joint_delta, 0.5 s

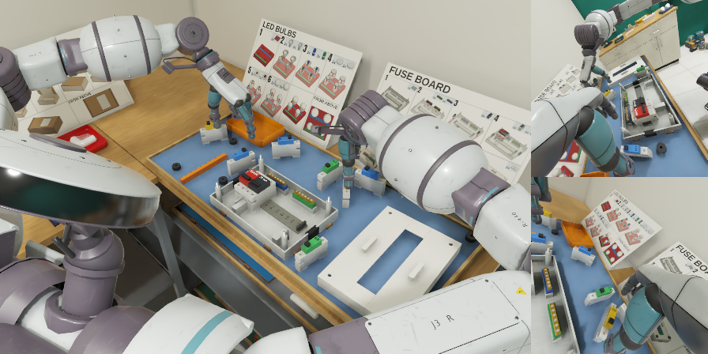R joints 134 52 -93 109 70 -63 45, 793 -156 117, 0 0 -100, 95 31 0, 64, tips 21 1 153, 21 115 155, 9 54 92. L joints 146 46 -107 89 135 -67 -60, 764 155 171, 0 0 -100, 7 100 0, 61, tips 22 -2 153, 21 -113 155, 9 -54 93. Torso joints 280. Camera -44 -398 824, 66 38 -65, 46 -89 -6

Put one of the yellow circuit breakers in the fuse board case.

R480502497504478512509501t500500500i500500500m500500500 L500500500500500500499501t500500500i500500500m500500500
